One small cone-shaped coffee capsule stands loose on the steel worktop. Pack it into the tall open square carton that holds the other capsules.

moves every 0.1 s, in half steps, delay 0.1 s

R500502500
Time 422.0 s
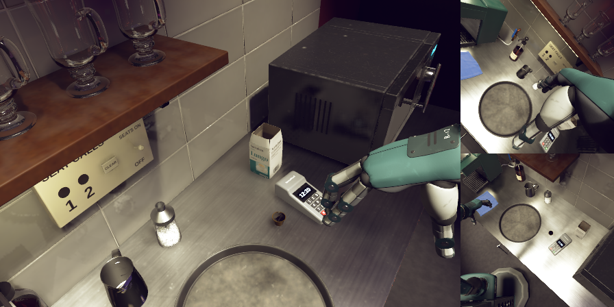C539 R532577306500600499411500545096t515488623i521606624m504606625e616590270

Rm500498500
Ri498500500m500481499
Ri496500500m500456485
Ri495500500m501445462
Rm502459456
Ri498500500m502482469
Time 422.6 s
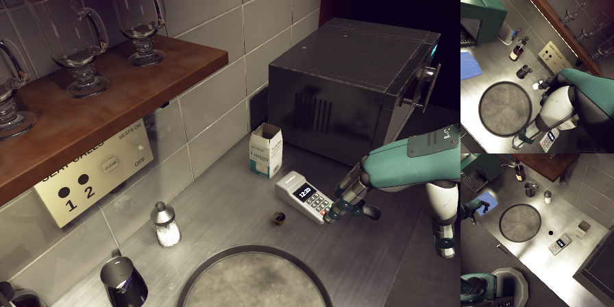C539 R532577306500600499411500545080t515488623i518606624m504561609e616590270

Rm501496487
Rm500499494
Rt500501500i499499500m500500495
R494508508499504502500t500511501i499489501
R483514522498510503500t500514501
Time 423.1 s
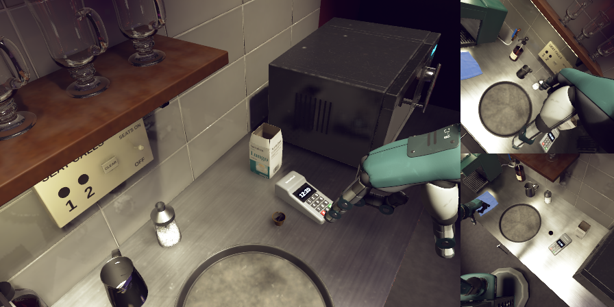C539 R532577306499600499411500545069t515489623i515604624m506544575e616590270

R471524541495516506500t500515501i500486501
R462534559494522511500i500492500
R459542569493526512500t500511501i501488501m500500499
R458548579492530514500t500505500i500496500m500500501
R461552586493530515500t500511500i500490500m500500499
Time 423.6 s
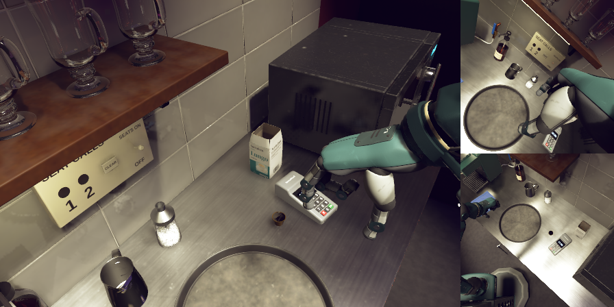C539 R522585320491599494421496562040t515509625i515585626m506544574e613590272

R465554587493530515500t501522497i502478497m500500497
R472556587493530515500t500504500i500495500m500500499
R476560588495530516500t500491500i500509500m500500502
R481562589495528516500i499515501m500500502
R486562589495528516500
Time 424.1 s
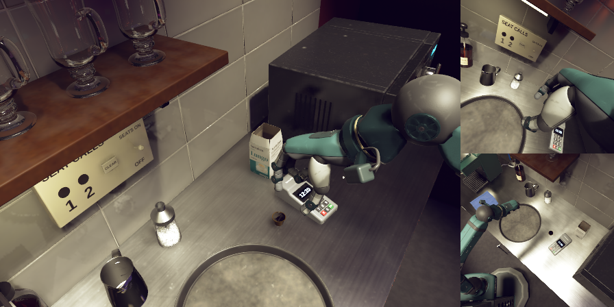C539 R513600343475597492442492581032t516514625i515579625m506544574e609591276

R489566588495528516500
R496568586495528516500
R502570585495526516500
R506574583495526516500
R508576580495526516500
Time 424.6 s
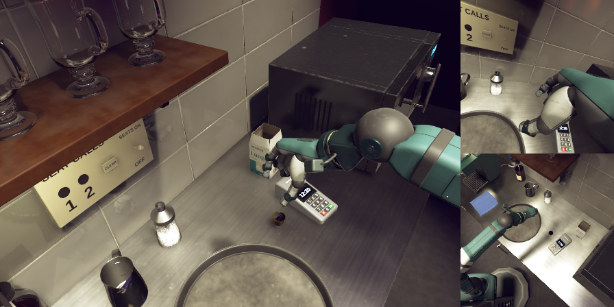C539 R510615363461592494464491593040t515509625i515584626m506544574e606592281

R514578577496524515500
R517582572498522516500
R521586567498522516500
R523588561496522515500
R525592555497520513500
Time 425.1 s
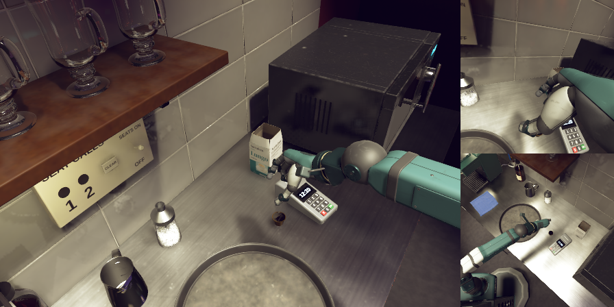C539 R513639385446584501489492599040t515509625i515584626m506544574e604594287

R524596547499518512500
R524598537497514510500
R519590525498512509500
R515578514
R511560506500504503500
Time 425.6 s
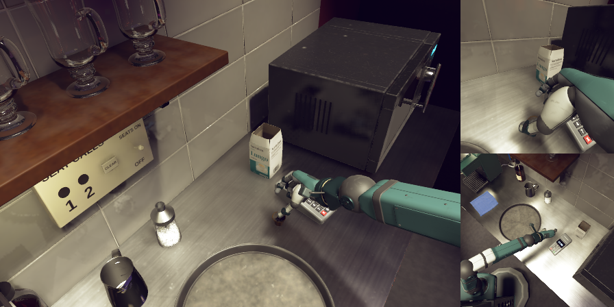C539 R517661394439579506502494600040t515509625i515584626m506544574e601596295

R504544501
R503526500
R501512498
hold
hold
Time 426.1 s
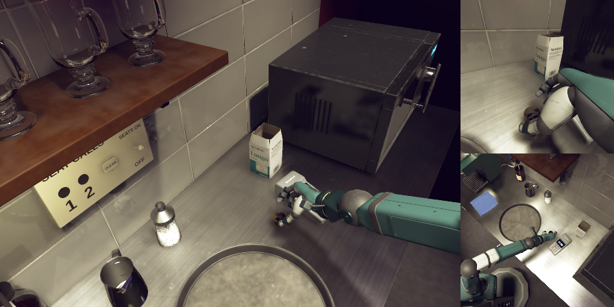C539 R519671395438578507504494600040t515509625i515584626m506544574e599598297

R500504500t500501500i500499500
R500514503t500504500i500497500
R499526504t501514499i501487499m500500498
R498536506t500505500i500495500m500499500
R499540504t500498500i500502500m500500501
R499534502t499494500
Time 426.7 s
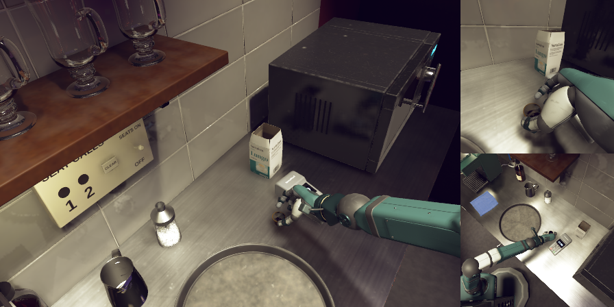C539 R518676396438578507504494600026t516518624i516576625m506543573e598599299

R499524502
R500514500
hold
R500502500
hold
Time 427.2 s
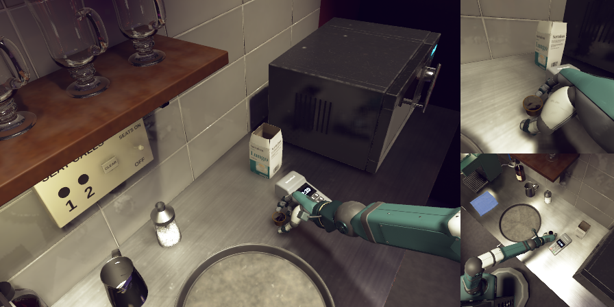C539 R518681396438578507504494600035t515512624i515581625m506544574e596600301

hold
hold
hold
R500504500
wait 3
R500500500t500506500i499495500
R500498500
Ri500495500
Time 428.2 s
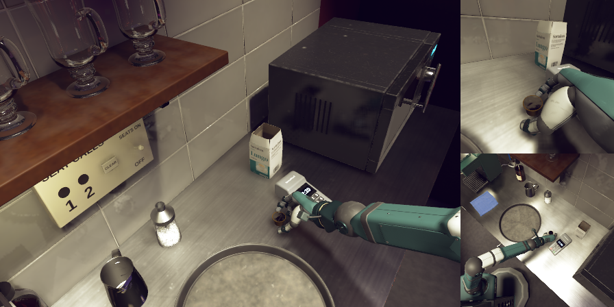C539 R518681396438578507504494600034t515513624i515580625m506544574e596600301

Rt500504500i500495500
Rt500503500i500495500
Rt500503500i500495500
Rt500504500i500495500
Rt500504500i500494500
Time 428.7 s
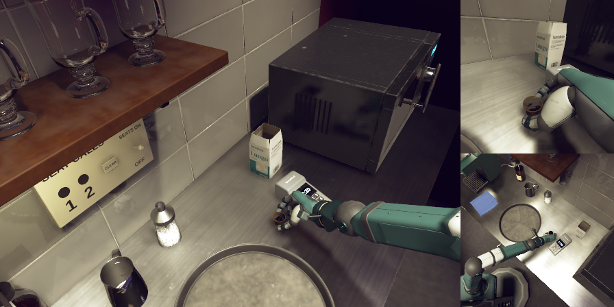C539 R518681396438578507504494600023t515520624i515573625m506544574e596600301

Rt500504500i500494500
Rt500504500i500494500
Rt500504500i500494500
Rt500504500i501494500
Rt500501500i500498500
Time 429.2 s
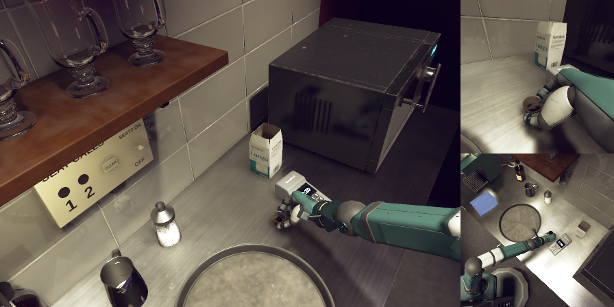C539 R518681396438578507504494600014t515525624i515565626m506544574e596600301

Rt500505499i501495498m500500499
Rt500509498i501491497m500500497
Rt501511497i502490496
Rm500500497
R500494500t501511497i501490497m500500497e501492498
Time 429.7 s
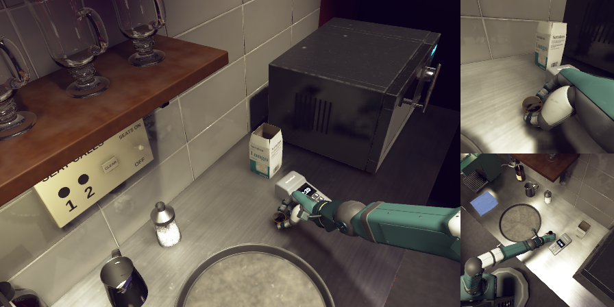C539 R518681396438578507504494600012t515526624i516562625m506544572e596600301

R500480500t501511498m500500497e501478498
R500466500m500500497e501464498
R500456500e501458498
R500450500m500500497e504456495
R500456500e502458497
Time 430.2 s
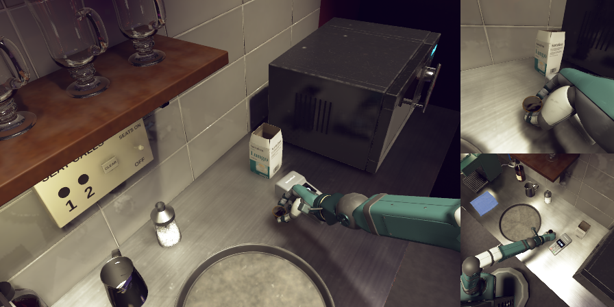C539 R518673396438578507504494600011t515527624i515563625m506544568e597594301

R500462500m500500497e500460500
R500464500e500460500
R501464498m500501497e500460500
R501462498e500460500
R500464500e500460500
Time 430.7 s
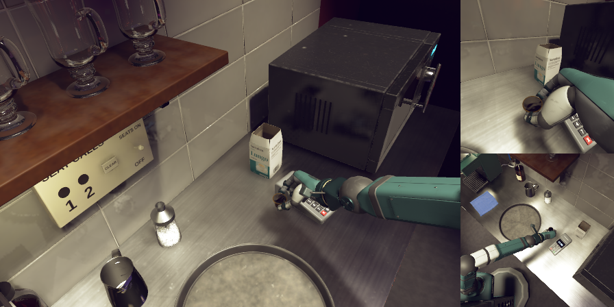C539 R518662396438578507504494600011t515527624i515563625m506544564e597582300

R499464502e500460500
R500464500e500460500
R500470500e499462502
R500484500e498472503
R500498500
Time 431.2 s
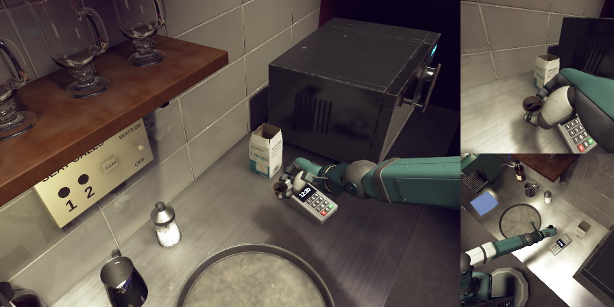C539 R518652396438578507504494600012t515527624i515563625m506545563e597572301

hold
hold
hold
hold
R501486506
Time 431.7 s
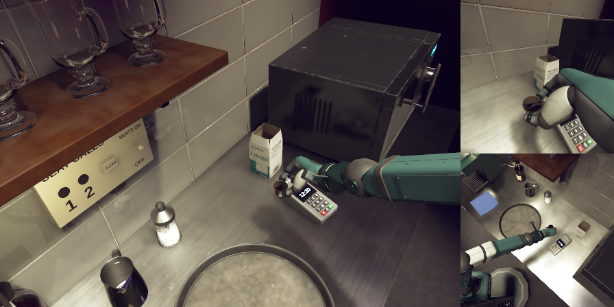C539 R518651396438578507504494600012t515527624i515563625m506545563e596570301

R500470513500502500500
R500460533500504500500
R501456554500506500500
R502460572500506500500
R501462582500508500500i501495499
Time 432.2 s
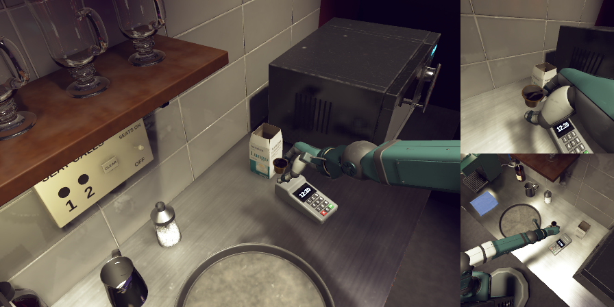C539 R518644401438578509506494600008t515529624i516560624m506545563e597571303

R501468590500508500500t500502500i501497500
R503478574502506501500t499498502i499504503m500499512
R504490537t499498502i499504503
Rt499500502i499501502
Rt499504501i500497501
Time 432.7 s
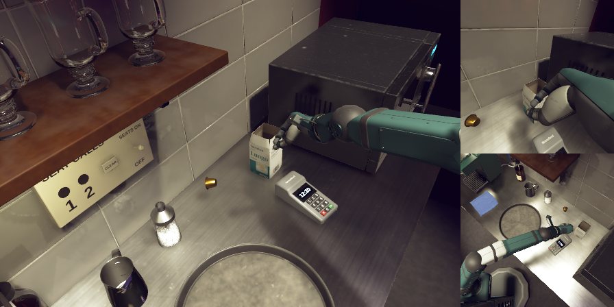C539 R518635422439578512512494599000t516536623i517554624m507543569e594578313

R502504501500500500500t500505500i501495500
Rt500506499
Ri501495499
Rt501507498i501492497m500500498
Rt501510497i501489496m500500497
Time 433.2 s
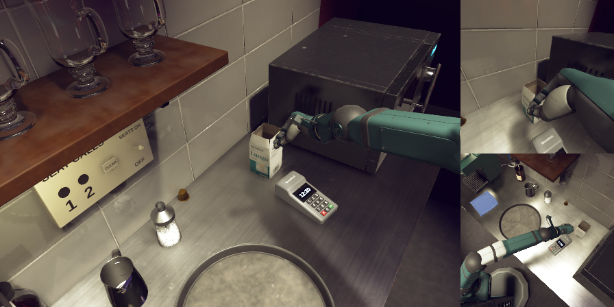C539 R519635422439578512512494599000t515540624i517552626m506544574e594578313

R488506499500500503500t501504498i501496498
R473510499501500508500t500488501i499514502m500499500
R451518497503502515500t500473501i498529501m500500502
R434524497503502522500t500470500i498531500
R420530495503502525500i499522499
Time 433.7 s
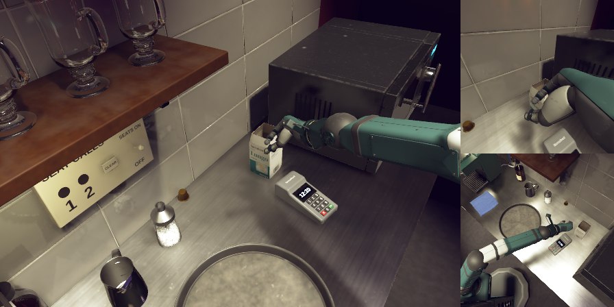C539 R511638421433573514514494599017t515524626i515570627m507544573e591579314

R412532495503502528500i500510499
R408536494502500530500m500500501
R407538496502500530500t500499500
R408538497501500528500
R408540497501498528500
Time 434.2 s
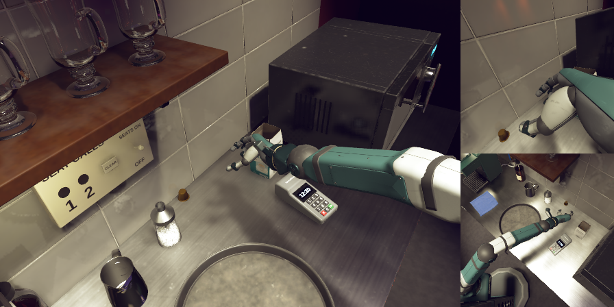C539 R486646421416553515515496599040t515509624i515585626m506544574e580590319

R413544498500498526500
R416546500498498522500
R426542500499496517500
R442538503500498513500
R459530501501498508500
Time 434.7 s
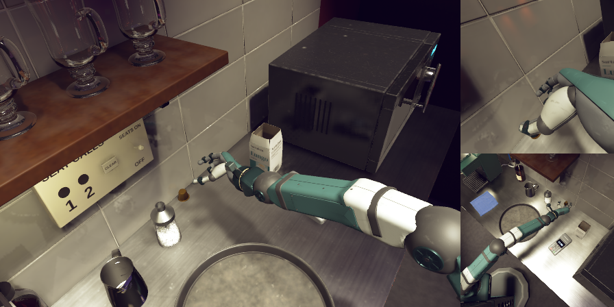C539 R463656420407536512513500599040t515509624i515585626m506544575e567610324

R473524502
R486514502
R494508501500500500500
R500502500
hold
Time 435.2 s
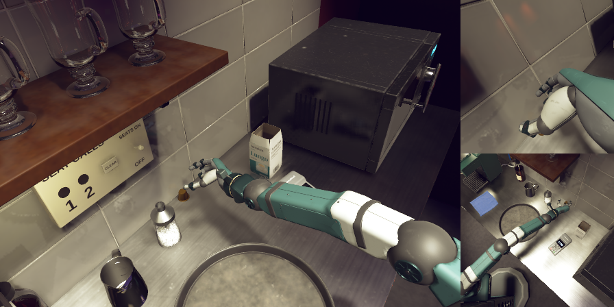C539 R458660421406534511512500599040t515509624i515585626m506544575e563620326

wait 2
R500504500
R500514500e500512500
R500532500e500528500
R500546500e500540500
R500550500e500544500
R500550500e500544500
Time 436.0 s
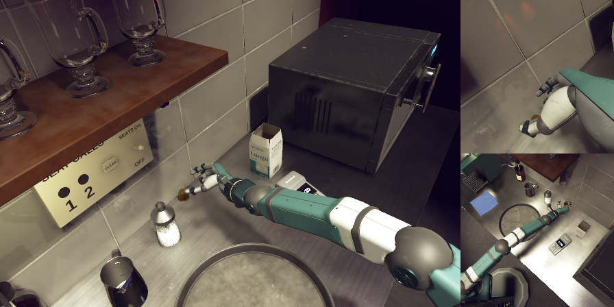C539 R458666421406534511512500599040t515509624i515585626m506544575e563625326

R500542500e500538500
R500530500e501530498
Re501518498
hold
hold
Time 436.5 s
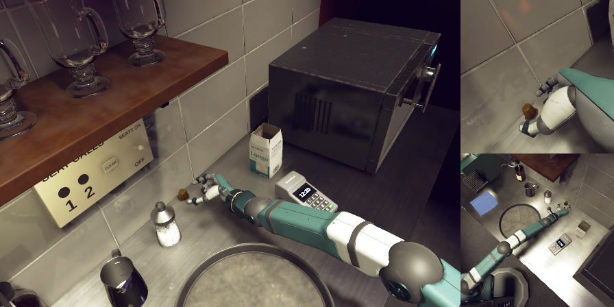C539 R458675421406534511512500599040t515509624i515585626m506544575e563635326

hold
hold
R490510500t500501500
R482518501500498500500t500506500i500496500m500500499
R478522503t500501500i500501500m500499500
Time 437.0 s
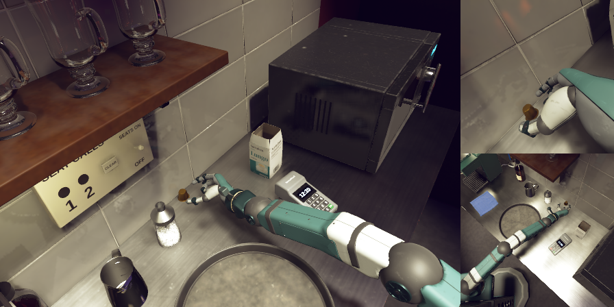C539 R457675421406533511512500599040t515509624i515585626m506544575e563636326

R476520504t500504500i500497500m500500499
R478518503500498500500t500498500i500501500m499500500
R480516502
R485514503i500501500m500500501
R490512503
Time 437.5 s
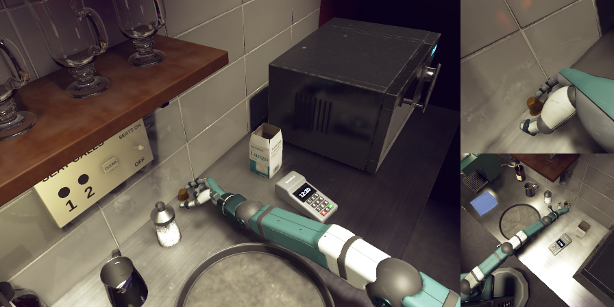C539 R451680421406534509510500599037t515511624i515583626m506544574e560650327

R494508501
R497502500502500501500
R500500500
hold
hold
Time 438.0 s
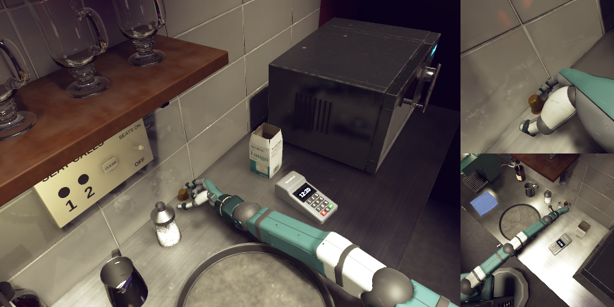C539 R449681422406533509510500600038t515510624i515584626m506544575e559656327

Rt500505500i500496500
hold
Rt500505500i500496500
Rt500504500i500495500
Rt500503500i500495500
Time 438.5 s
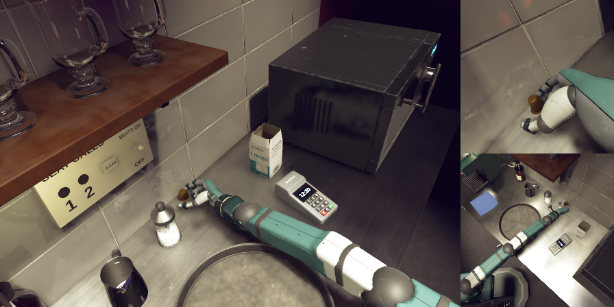C539 R449681422406533509510500600031t515515624i515579626m506544575e559656327

Rt500503500i500494500
Rt500504500i500494500
Rt500504500i500494500
Rt500504500i500493500
Rt500504500i500493500
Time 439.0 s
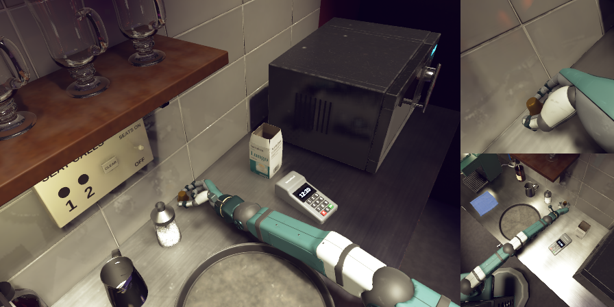C539 R449681422406533509510500600021t515520624i515571626m506544575e559656327

Rt500504500i500493500
Rt500505500i500493500
Rt500505500i500493500
Rt500505500
Rt500503499i501495498m500500499
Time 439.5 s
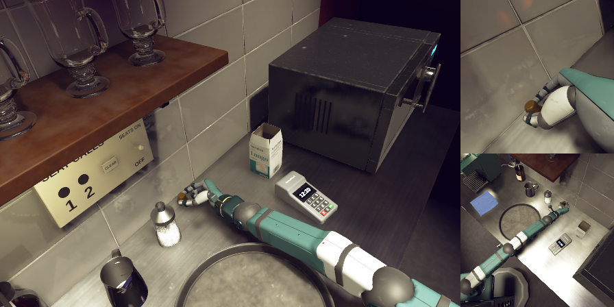C539 R449681422406533509510500600012t515525625i515562627m506544575e559656327

Rt500508498i501491497m500500497
Rt501511497i502488496
Ri502489496m500500497
Rt501513497i502488496m500500497
Rm500500497
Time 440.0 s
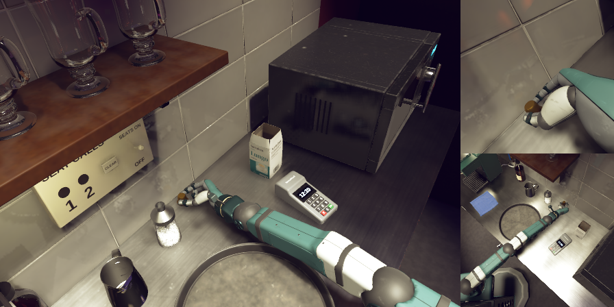C539 R449681422406533509510500600011t515525624i516560625m506544571e559656327

Rt501512498m500500497
R500500500
R505486497500500497500m500500497
R513468490501500496500
R524446486501500493500t501512497i502489497m500500497
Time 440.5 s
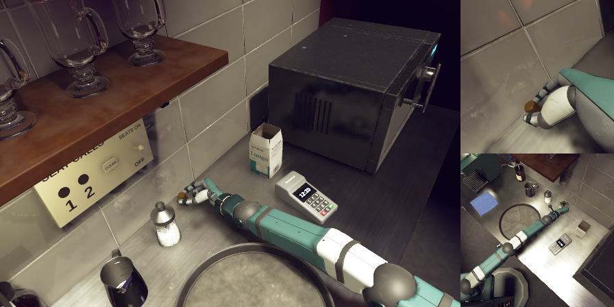C539 R450679421407534509510500600012t515525625i516560625m507544567e560653327

R534434486501500488500
R543422491501500486500m500500497
R551418497501500486500
R556420506502502484500
R560426514502502484500
